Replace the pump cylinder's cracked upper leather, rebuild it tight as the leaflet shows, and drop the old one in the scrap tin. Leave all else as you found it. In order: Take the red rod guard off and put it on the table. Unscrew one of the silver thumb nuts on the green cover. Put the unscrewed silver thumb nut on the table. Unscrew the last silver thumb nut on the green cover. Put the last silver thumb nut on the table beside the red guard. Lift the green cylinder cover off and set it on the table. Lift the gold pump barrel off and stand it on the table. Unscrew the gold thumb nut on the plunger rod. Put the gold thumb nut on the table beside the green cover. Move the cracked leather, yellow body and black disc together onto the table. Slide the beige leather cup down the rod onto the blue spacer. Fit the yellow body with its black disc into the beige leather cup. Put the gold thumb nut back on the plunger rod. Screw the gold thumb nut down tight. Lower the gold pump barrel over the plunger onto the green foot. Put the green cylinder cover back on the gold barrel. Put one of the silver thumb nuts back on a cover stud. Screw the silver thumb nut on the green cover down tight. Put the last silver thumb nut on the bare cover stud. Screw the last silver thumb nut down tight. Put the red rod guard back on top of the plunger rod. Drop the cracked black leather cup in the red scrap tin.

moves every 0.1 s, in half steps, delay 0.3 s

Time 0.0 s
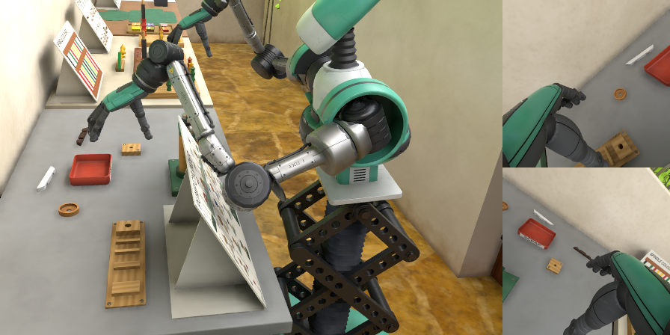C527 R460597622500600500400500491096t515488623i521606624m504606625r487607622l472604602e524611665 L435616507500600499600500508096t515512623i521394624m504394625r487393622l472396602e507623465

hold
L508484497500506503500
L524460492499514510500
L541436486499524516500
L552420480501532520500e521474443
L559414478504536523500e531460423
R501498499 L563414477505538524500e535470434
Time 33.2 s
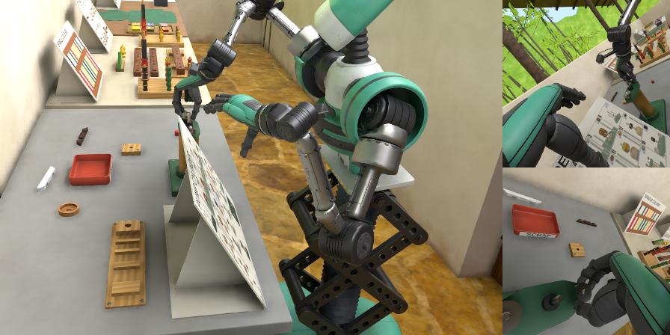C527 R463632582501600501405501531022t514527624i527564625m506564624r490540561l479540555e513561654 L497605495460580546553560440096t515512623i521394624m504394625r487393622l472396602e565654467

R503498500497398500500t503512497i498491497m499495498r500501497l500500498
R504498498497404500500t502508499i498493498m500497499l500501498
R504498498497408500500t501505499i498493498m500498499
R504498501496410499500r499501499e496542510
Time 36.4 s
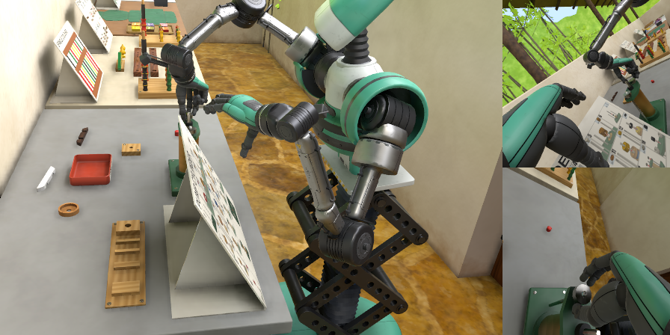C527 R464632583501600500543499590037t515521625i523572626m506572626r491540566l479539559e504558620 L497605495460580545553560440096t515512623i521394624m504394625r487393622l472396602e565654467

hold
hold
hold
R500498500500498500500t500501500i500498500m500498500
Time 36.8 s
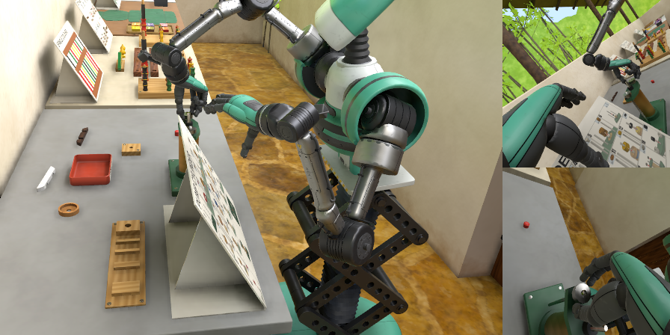C527 R464632583500600500555500583036t515522624i523572626m506572626r491540566l479539559e507553614 L497605495460580546553560440096t515512623i521394624m504394625r487393622l472396602e565654467

R500498500500494500500t500504500i500494500m500494500e496504507
R501498501500492500500e495506511
R501500501500486500500t500504500i500495500m500495500e498504511
R500500500500452500500t500505499i500498499m500498499
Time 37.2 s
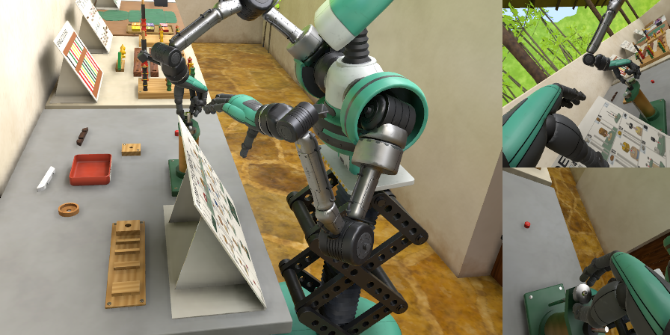C527 R464632583500600500553500585033t515522624i523570626m506570626r491540566l479539559e506554615 L497605495460580546553560440096t515512623i521394624m504394625r487393622l472396602e565654467

R500500500499412501500t501519495i499492497m499493496r500500498l500501498
R501498501499392501500t503533488i498486495m499486493r500500497l500500497
R503498503500390500500t503539483i498482493m499482492l501500497e518486563
R503498503501390501500t503541481i498480493m500482492r500500497l501500497e507510589
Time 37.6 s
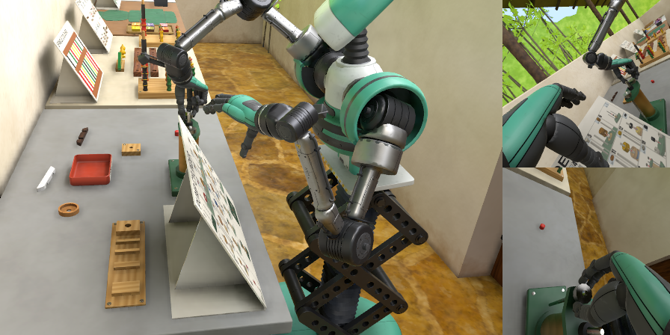C527 R463632582500600500520500598025t516525624i523565625m506566625r491540565l479539559e508552618 L497605495460580546553560440096t515512623i521394624m504394625r487393622l472396602e565654467

R501496501499388501500i497479492m500482492r500500497e505528606
R500496503499388501500t501537484i496481493m500483493l500500498e509542616
R500496503497390503500t500530489i497485496m499486495r499500497l500500498
R501498501497390503500t499523493i498489497m499491497l500500498e531554614
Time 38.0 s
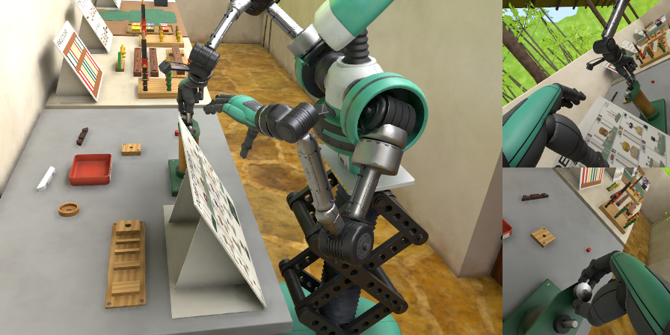C527 R463632582501600500441501581022t517527624i525564625m507564624r491540561l479539555e510553635 L497605495460580546553560440096t515512623i521394624m504394625r487393622l472396602e565654467

R503498500499388501500t498516496i499493498m500494498r500501497l500501498
R501498501499388501500t498511497i498495498m500496498r500501498
R501498501499390501500t498507499i499496499m500497499l500501499
R503498500499396501500t498505499i499497499m500497499r500501499l500501499
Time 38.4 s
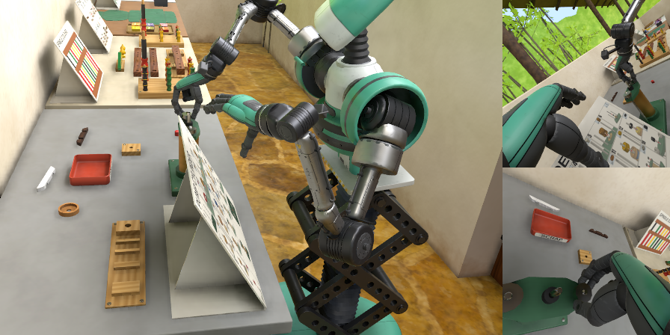C527 R463632582501600500401501512023t516527624i524565625m506565625r490540558l479540553e515564659 L497605495460580546553561440096t515512623i521394624m504394625r487393622l472396602e565654467

R503498500497404500500t498507498i499494498m500495498r500502500
R501498501496408502500t499512496i499491497m500492497l500501500
R503496503496410502500t500514496i499490498m500490497r499501500e498544511
R503496503497418500500t502522493i498487496m500487495e484546502
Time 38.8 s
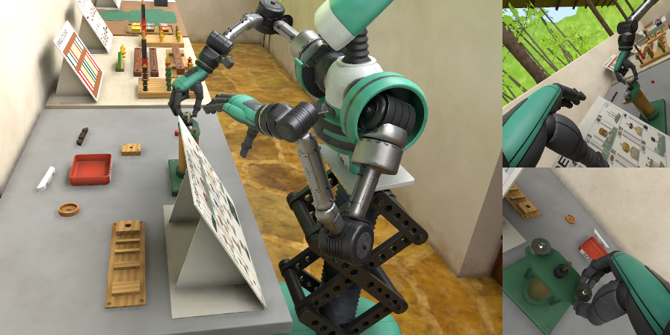C527 R464632582501600501421501439025t515526624i524566625m506567625r490542557l478541551e522576672 L497605495460580546553560440096t515512623i521394624m504394625r487393622l472396602e565654467

R501496501497450500500t503528490i497484495m500484493
Rt503526491r500501499l500500499
Rt502524491i498486495m499486494
Rt502522493i498487496m499487495
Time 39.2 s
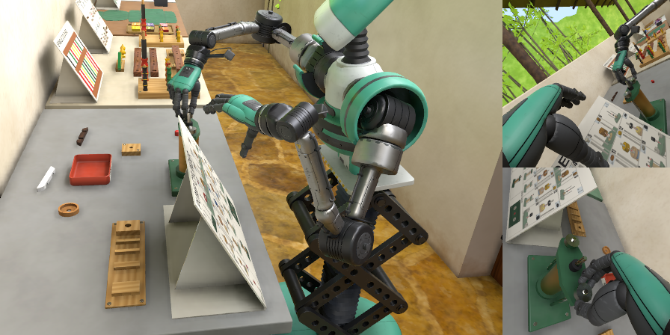C527 R464632582500600500463500407023t515527624i524565625m506566625r490542557l478542552e521584673 L497605495460580545553560440096t515512623i521394624m504394625r487393622l472396602e565654467

Rt501515496i498491497m500492497
R501496501500502500500t500504499i499497499m501498499
R501496501500514500500t500499500i500501500m501500500
R501498501501548499500t500499500i500501500m500501500
R501498501501578499500t500498500i500501500m500501500
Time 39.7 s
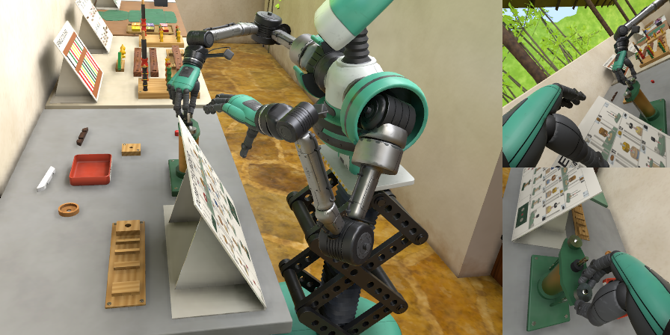C527 R464632582500600500464500407024t514527624i524565625m506566625r490543556l478542551e521584673 L497605495460580546553560440096t515512623i521394624m504394625r487393622l472396602e565654467

R501500501500592500500t501498500i500502500m500501500
R499500501500596500500t501496500i499504500m500503499r500499502l500500501e490472485
R497500500500600500500i499504499m500503499r500498505l501498505
R497500500501606499500r500499504l501499504
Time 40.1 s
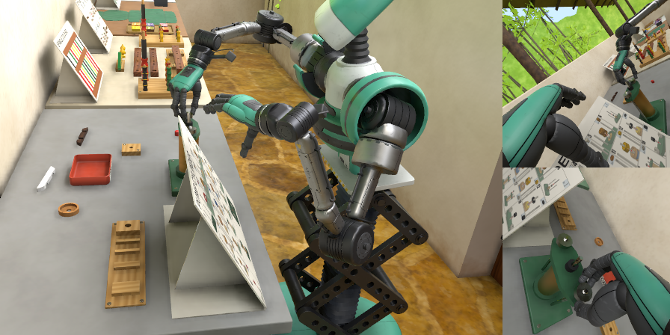C527 R464632582501600501430501428029t514525624i524569626m506570626r490543556l478542551e522582674 L497605495460580546553560440096t515512623i521394624m504394625r487393622l472396602e565654467

R499500499501610499500i500501500m500501500r500497504l501498506e447450425
R500500500503612500500r500498504
R500498500503612500500l500499504e447458401
R501500499503612497500r500500502
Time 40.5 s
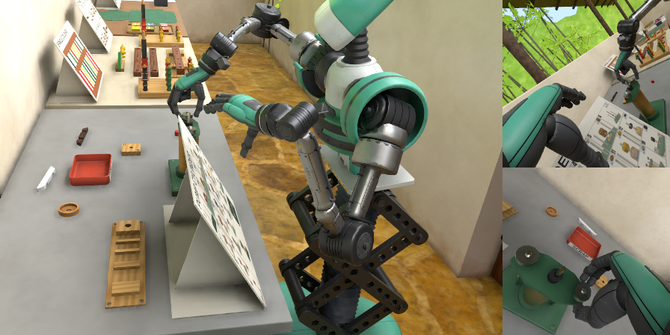C527 R464632582501600499400501497036t515522624i523573625m506573625r490542560l478540555e514574663 L497605495460580545553560440096t515512623i521394624m504394625r487393622l472396602e565654467

R501500499503612497500r500500502e460478402
R503502500503610497500e477464402
R503502500503610497500r500501501e488460404
R504498498501612496500r500501501e494468412
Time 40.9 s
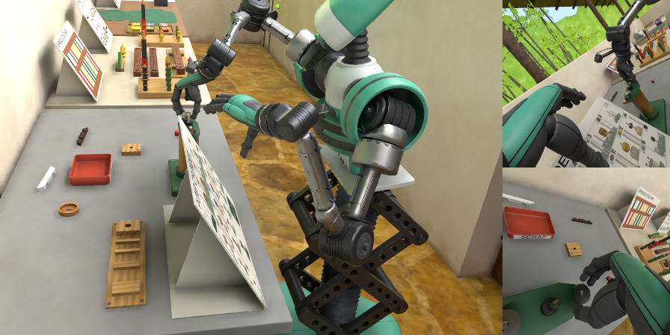C527 R463631583500600499431501572036t515521624i524573625m506573625r490540564l478539559e504567643 L497605495460580545553560440096t515512623i521394624m504394625r487393622l472396602e564654467

R503498497500604497500e498480429
R501500499500588497500e496494452
R504502498501576496500e514470439
R503500500500562497500e530450427
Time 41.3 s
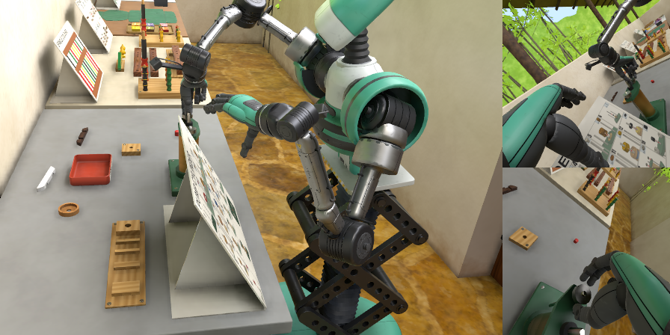C527 R464631583499600500506500600037t515521624i524573625m506573625r490540566l478539560e503560626 L497605495460580545553560440096t515512623i521394624m504394625r487393622l472396602e565654467

R500496497499534501500e524466454
hold
hold
hold
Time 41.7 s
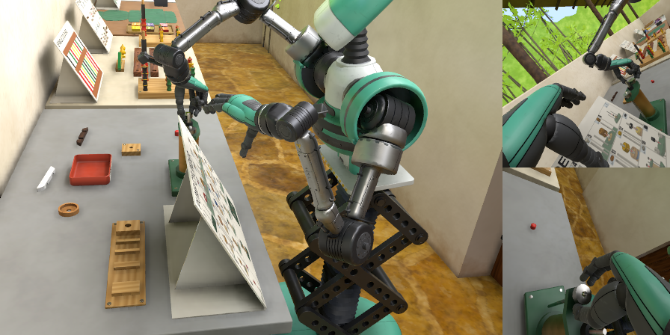C527 R464632583500600501554499584037t515521624i524573625m506573625r490540566l478539560e507554614 L497605495460580546553560440096t515512623i521394624m504394625r487393622l472396602e565654467

hold
R500498500500496500500i500499500m500499500
R500498500500494500500t500504500i500496500m500496500e496504507
R500500500500494500500i500496500m500496500e496506510
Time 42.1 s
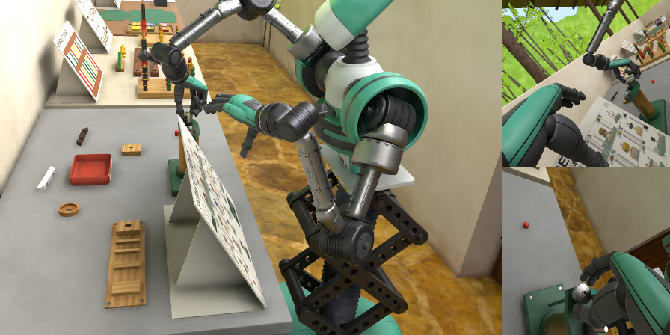C527 R464632583500600500555500583036t515521624i524573625m506573625r490540566l478539560e507553614 L497605495460580546553560440096t515512623i521394624m504394625r487393622l472396602e565654467

R501500501500486500500i500496500m500496500e498504511
R501500501500450500500t500499500i500498500m500498500
R499500501499412501500t501511498i499496499m500496499r500500499l501500499
R503498500499394501500t502527492i499489497m499490496r500500497l501501498
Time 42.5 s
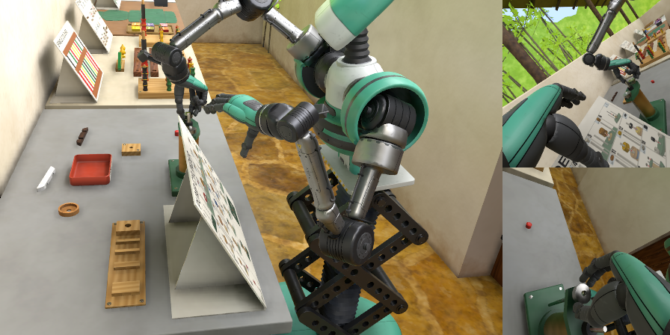C527 R464632583500600500551500586031t515523624i524569625m506569625r490540566l478539560e506554616 L497605495460580546553560440096t515512623i521394624m504394625r487393622l472396602e565654467

R503498500500390500500t504541482i498482493m499483492l501500497e516486562
R503498503500388500500t503542480i498480493m499482492r500500497l501500497e507510589
R502498504499388501500t502542479i497478491m499481491r500500497l501500498e506528607
R500496503497390503500t502541480r500500497l500500498e509544616
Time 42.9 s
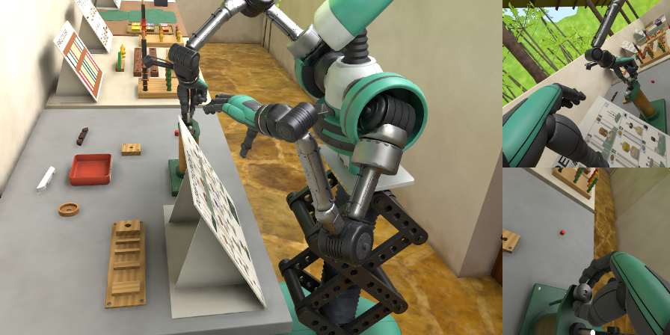C527 R463632582500600500490500599024t518527624i524566625m506565624r490540564l479539558e509551624 L497605495460580546553560440096t515512623i521394624m504394625r487393622l472396602e565654467

R500496503497390503500t501537483i497480493m501484493r500500497l500500498
R500496503499388501500t499531488i497485495m502487495l500500498
R501496501500388503500t498525491i498488497m502491497r500501497l500501498e536566611
R501498501497390503500t497519494i498491498m500493498l500501498
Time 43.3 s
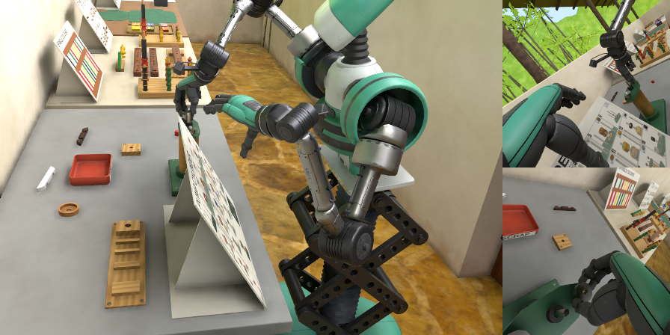C527 R463632582501600500420501560021t518528624i524565624m504564624r490540561l479539555e512558648 L497605495460580546553560440096t515512623i521394624m504394625r487393622l472396602e564655467

R501498501499390501500t497514496i498493498m500494498r500501498l500501498
R501498501499396501500t497510498i498494499m500496499r500501498e539552561
R501498501497404500500t497507499i499495499m500496499l500501499
R501496501497408500500t498510498i499493498m500494498r499501499
